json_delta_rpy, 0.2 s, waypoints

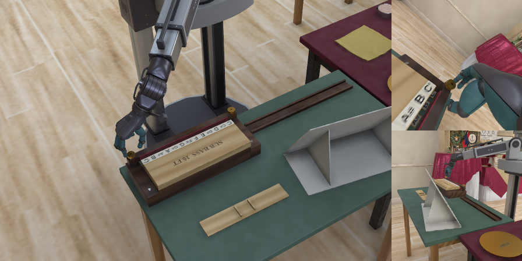R 461 -494 107, 0 0 -100, 1 -100 0, 39, tips 15 22 121, 25 80 123, 6 74 123, -9 31 78, -18 32 70. Base. Camera 1606 -793 1334, -64 30 -71, 48 87 -7

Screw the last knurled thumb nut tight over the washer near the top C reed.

{"arm": {"position": {"x": -4.9, "y": 4.4, "z": -0.1}, "rotation": {"roll": 0.1, "pitch": 0.1, "yaw": -0.1}, "grip": 0.25, "thumb": {"thumb_x": 0.2, "thumb_y": 1.0, "thumb_z": 0.1}, "index": {"index_x": -2.1, "index_y": -10.1, "index_z": 0.0}, "middle": {"middle_x": 0.1, "middle_y": -0.4, "middle_z": -0.1}, "ring": {"ring_x": 0.0, "ring_y": -0.4, "ring_z": -0.4}, "little": {"little_x": 0.2, "little_y": 0.2, "little_z": 0.7}}, "base": {"forward": 0.0, "left": 0.1, "turn_left": 0.0}}
